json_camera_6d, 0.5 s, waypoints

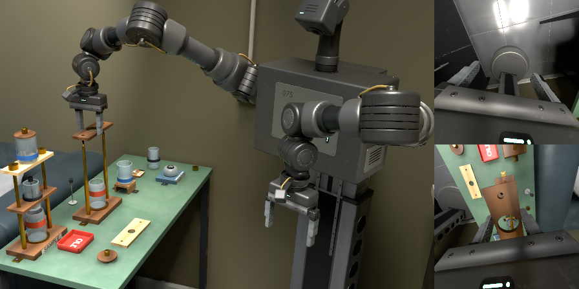R -411 -48 1551, -3 93 37, -96 -14 26, 57. L 175 210 1162, -3 93 37, -74 -27 62, 110. Base. Camera 853, 3 -93 -37
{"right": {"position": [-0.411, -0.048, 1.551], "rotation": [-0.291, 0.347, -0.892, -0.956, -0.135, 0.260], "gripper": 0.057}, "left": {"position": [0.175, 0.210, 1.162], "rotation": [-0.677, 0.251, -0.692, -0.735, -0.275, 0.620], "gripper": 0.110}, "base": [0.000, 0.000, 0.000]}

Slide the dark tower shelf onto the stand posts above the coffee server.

{"right": {"position": [-0.412, -0.036, 1.555], "rotation": [-0.291, 0.347, -0.892, -0.956, -0.136, 0.260], "gripper": 0.047}, "left": {"position": [0.175, 0.210, 1.162], "rotation": [-0.677, 0.251, -0.692, -0.735, -0.275, 0.620], "gripper": 0.110}, "base": [0.000, 0.000, 0.000]}
